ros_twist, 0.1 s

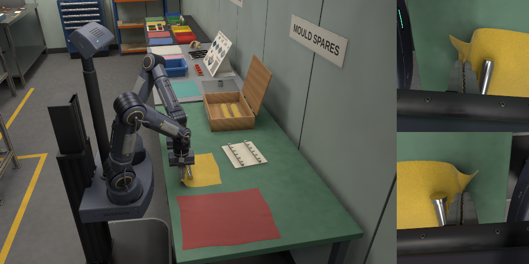R 318 -120 25, -2 0 -100, -100 -5 2, 2. L 312 15 25, -1 0 -100, 100 5 -2, 2. Base. Camera 292 -1295 948, 8 86 -51, 99 -10 -2

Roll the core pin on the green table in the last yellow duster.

right_twist: {linear: {x: 0.006, y: -0.002, z: 0.008}, angular: {x: 0.00, y: 0.03, z: 0.00}}
right_gripper: {position: 0.000}
left_twist: {linear: {x: 0.003, y: 0.001, z: 0.005}, angular: {x: 0.00, y: 0.00, z: 0.00}}
left_gripper: {position: 0.000}
cmd_vel: {linear: {x: 0.000, y: 0.000}, angular: {z: 0.00}}
